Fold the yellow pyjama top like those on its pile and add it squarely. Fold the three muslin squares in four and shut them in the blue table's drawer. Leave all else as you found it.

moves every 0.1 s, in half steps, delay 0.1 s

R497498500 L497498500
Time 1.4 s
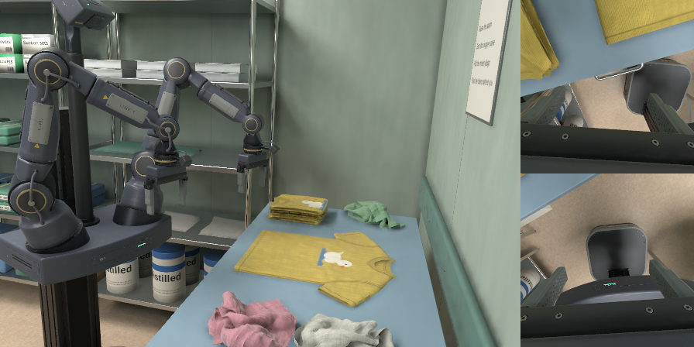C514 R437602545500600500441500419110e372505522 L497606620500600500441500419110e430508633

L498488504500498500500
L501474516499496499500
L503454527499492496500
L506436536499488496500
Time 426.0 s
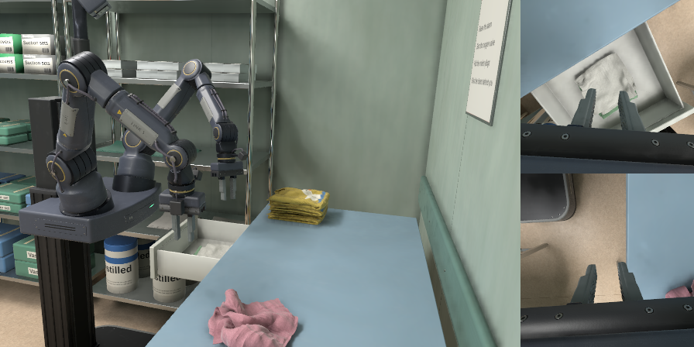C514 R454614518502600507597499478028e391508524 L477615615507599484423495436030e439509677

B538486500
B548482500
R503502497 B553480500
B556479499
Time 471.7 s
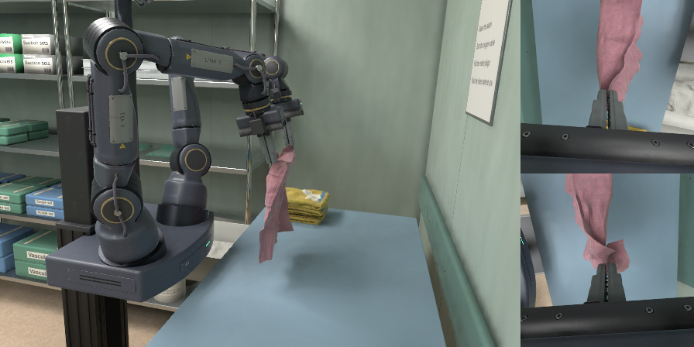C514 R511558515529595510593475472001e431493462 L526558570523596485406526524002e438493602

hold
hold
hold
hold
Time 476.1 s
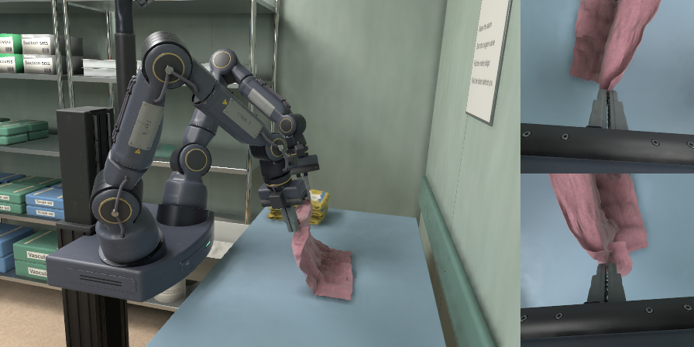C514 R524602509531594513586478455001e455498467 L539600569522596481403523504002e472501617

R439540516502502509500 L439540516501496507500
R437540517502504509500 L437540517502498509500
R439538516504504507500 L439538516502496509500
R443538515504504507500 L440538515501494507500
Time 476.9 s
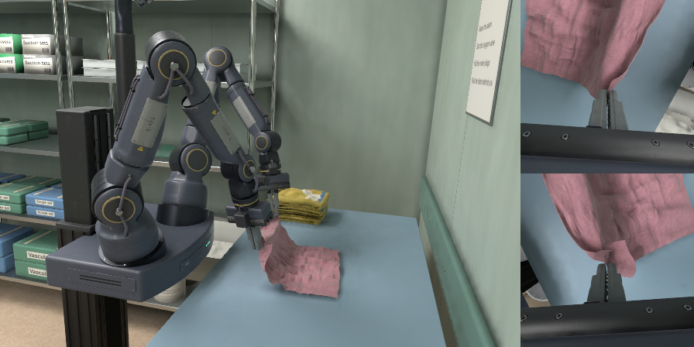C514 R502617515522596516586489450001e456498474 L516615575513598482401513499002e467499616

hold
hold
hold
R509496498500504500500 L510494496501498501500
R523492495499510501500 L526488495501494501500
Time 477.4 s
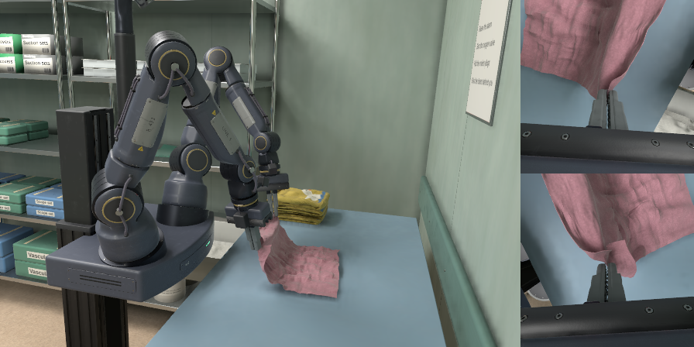C514 R503617515522596516585489449001e456498474 L517615575513598483401513498002e468499617

R539492492500516503500 L543486493503490500500e526512511
R548492491500518503500 L551486491503486500500
R554494491500520503500 L558492490500484500500
R554498491500520503500 L558498490500484500500
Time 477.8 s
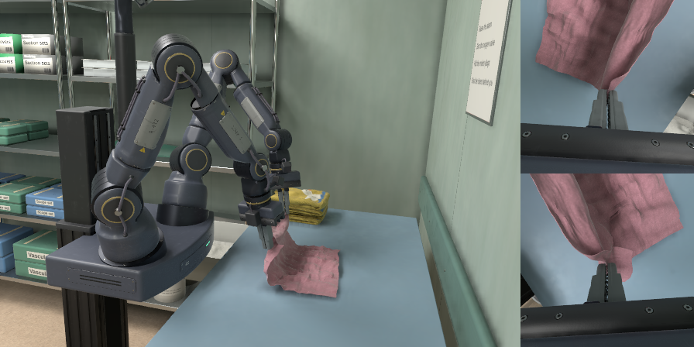C514 R512616514521597513579491440001e459499474 L526613573513598485401512490002e472501618

R556504489503520503500 L558504492499484501500
R554510491504518502500 L557510491499486501500
R554514494504518502500 L557516491499486501500
R553518492504520502500 L555520492499484501500
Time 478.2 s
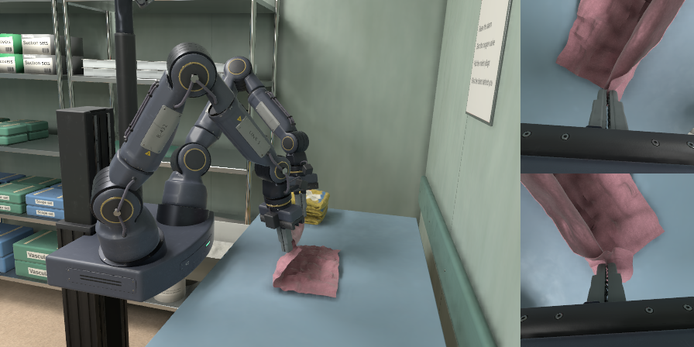C514 R526618512521597512569494427001e468504475 L541615571514598486403510477002e486508619

R551522491504518502500 L554524494499486501500
R547526492503514500500 L550530492499490501500
R546530493503514500500 L547534492499490501500
R543532493503514500500 L546538493499490499500
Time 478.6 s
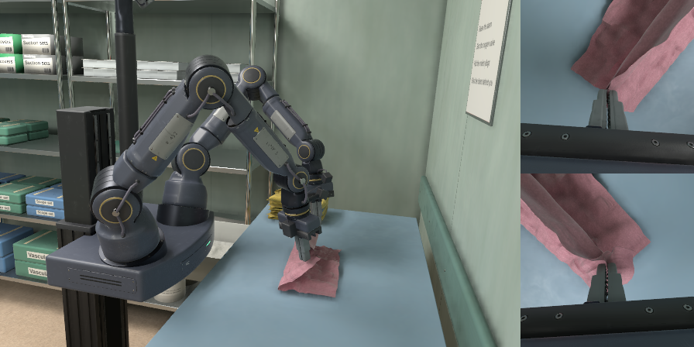C514 R536623511521597512560497420001e474509476 L551621570513598486405508470002e495514618

R540534493503514500500 L541542495499490499500
R536536491503512500500 L537542493499490501500
R527530494503508500500 L528536495499492501500
R519522496503504500500 L517526495500494500500
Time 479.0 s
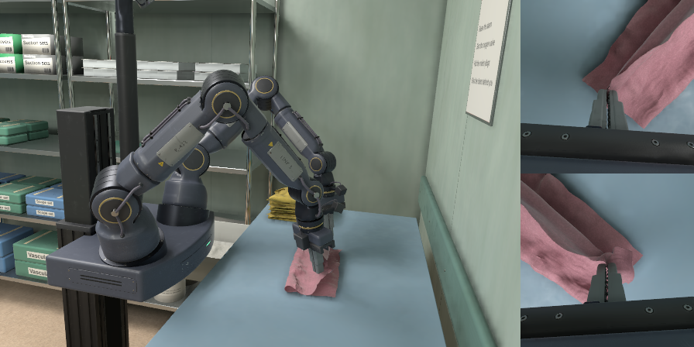C514 R544631510521597512553499415001e483516478 L560630569513598486408507462002e505521616

R507510499 L506512497
R500502497500502500500
hold
hold
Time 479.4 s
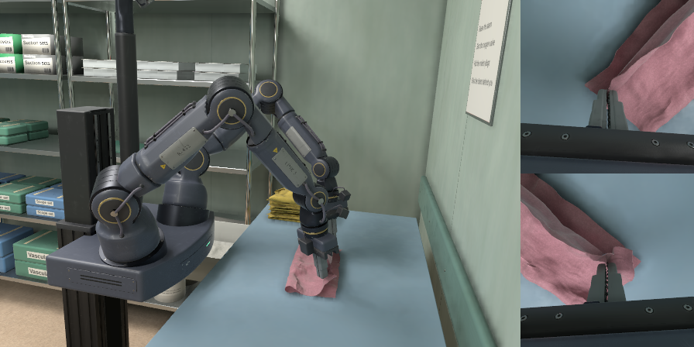C514 R546633509521597512551499414001e485519478 L562633569514598486408507461002e508524615

hold
R496508501499500501500 L499506501
R494516503497500506500 L500516503500500503500
R496518504497498506500 L499520501500498506500
R496518501498498504500 L499518499e514520503
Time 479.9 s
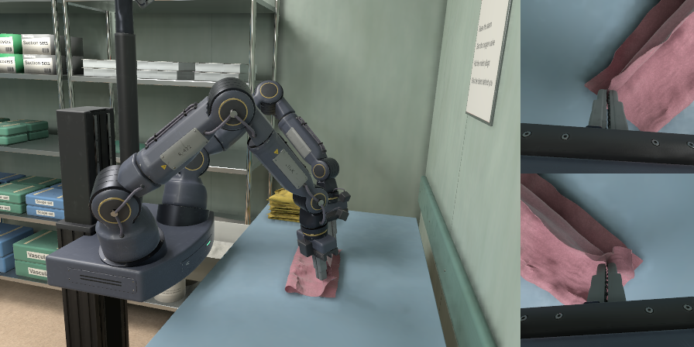C514 R546635510519598511551499414001e486520479 L562635569513598486408506461002e509526615

R493520501 L497518500501500501500
R493516501 L497516500
R496510501 L497508497
hold
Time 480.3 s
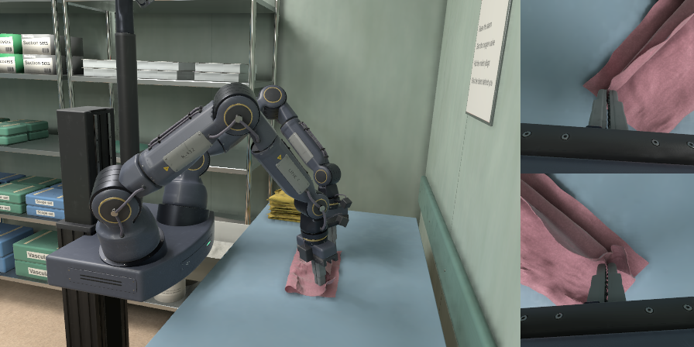C514 R545639510517598510552500415001e489523481 L562639570511598486408504460002e511529616

hold
R496498498 L497498500
hold
hold
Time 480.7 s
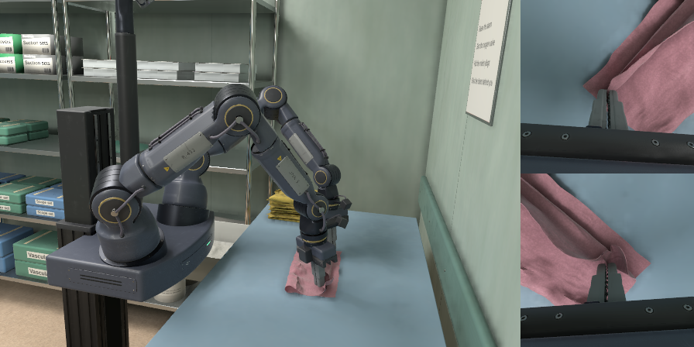C514 R545640510517598510552500415001e489523481 L562639569511598486408505460002e511529615

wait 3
R500498497500502500510 L500498500500500500506
R502498496500502500512 L503500500500500500511
R502498493 L503500500
R500500492500500500518 L503498500500500500518
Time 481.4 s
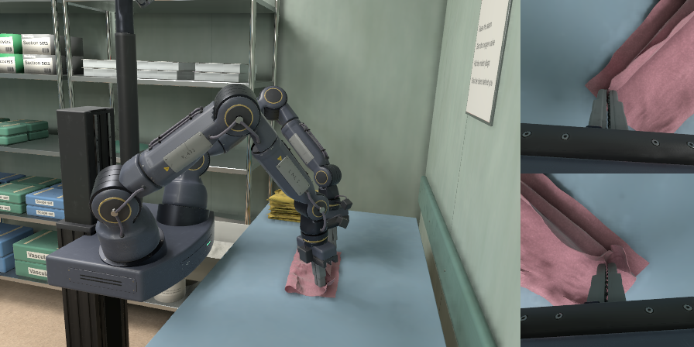C514 R546639510517598510551500414004e489523481 L563640570511598486408504460002e511529615

R502498493 L503498500
R502498493 L504498499500500500509
R503496489 L506496500
R506494483500500500504 L510492502
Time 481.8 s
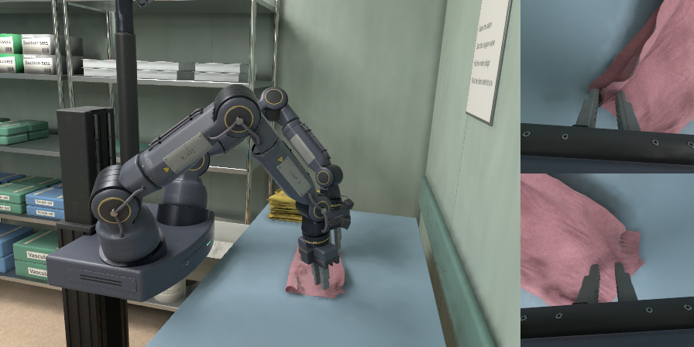C514 R546639508517598510551500414019e489523480 L564640570510598486408504460022e512530616

R509494481 L511492503
R509492481 L513490505501502499504
R508482482500502500500 L514480503501506499500
R508468485500506500506 L514468503500510497503
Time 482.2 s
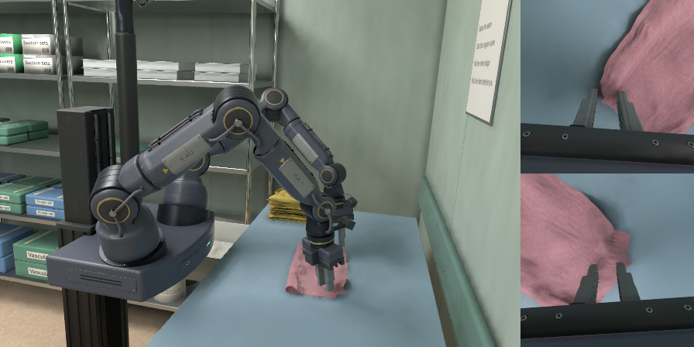C514 R549638505517598510551500414023e489524477 L567638571511599487408505461026e512531616

R506454483500508500500 L515456508500514497500
R505444479503510500503 L518444511503520497503
R498444483503512500500 L514444509504524496500
R492446486501514501500 L511444509504528496500
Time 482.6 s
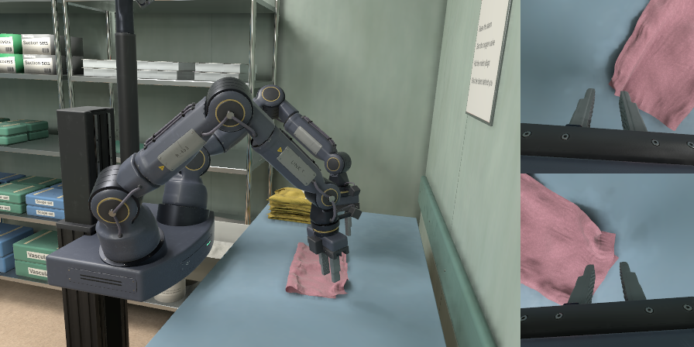C514 R551628501517598510545501411032e485520474 L571628573511598486404507474032e510529618

R486450491501512501500 L505450509503528497500
R486454491504512502503 L504454507502526496504
R488464492503510500500 L501464504502522496500
R489476494501508501500 L500474500503516497500
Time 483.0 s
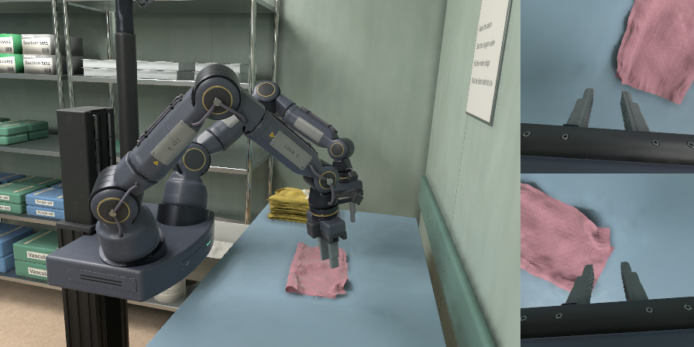C514 R548617499518598510536503407035e478512472 L573617575511598486401510495036e506525620

R493486498 L500486500501508499500
hold
hold
hold
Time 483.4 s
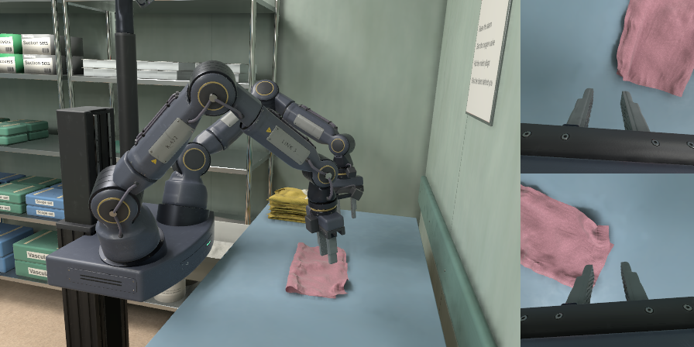C514 R547615499517598510534503406035e477511472 L573615575511598486401511499036e505525620

R494500503500502500500 L492498497501508499500
R494500505500504500504 L487498495501516499503
R491498508501508501500 L485498495503524497500
R490500510500510503506 L480498494504532496505
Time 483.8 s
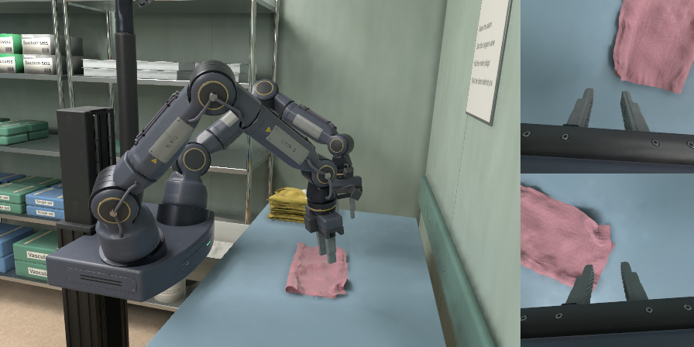C514 R547615499517598509532504405035e477511473 L572615574510598486401512507036e505525620

R490500512500510503500 L478500491504536496500e498506510
R488502514501510501504 L478500491504536496504
R490502512501510501500 L478500493506534497500
R490502512500510503503 L476498492506536497500
